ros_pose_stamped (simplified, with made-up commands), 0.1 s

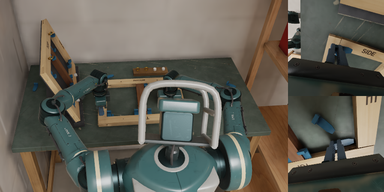R 578 -161 20, 0 0 -100, -10 -99 0, 8. L 567 171 72, 0 0 -100, 100 0 0, 8. Base. Camera -509 217 1149, 72 -17 -67, -19 -98 4
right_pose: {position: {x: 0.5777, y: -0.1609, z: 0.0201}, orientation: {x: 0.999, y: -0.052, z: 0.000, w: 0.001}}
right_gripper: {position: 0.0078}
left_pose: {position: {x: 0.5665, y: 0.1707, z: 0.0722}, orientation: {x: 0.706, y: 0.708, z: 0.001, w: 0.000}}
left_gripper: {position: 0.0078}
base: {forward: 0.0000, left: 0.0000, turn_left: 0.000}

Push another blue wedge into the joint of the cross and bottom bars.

right_pose: {position: {x: 0.5767, y: -0.1620, z: 0.0201}, orientation: {x: 0.999, y: -0.052, z: 0.001, w: 0.001}}
right_gripper: {position: 0.0000}
left_pose: {position: {x: 0.5663, y: 0.1707, z: 0.0723}, orientation: {x: 0.706, y: 0.708, z: 0.001, w: 0.000}}
left_gripper: {position: 0.0000}
base: {forward: 0.0002, left: 0.0000, turn_left: 0.000}
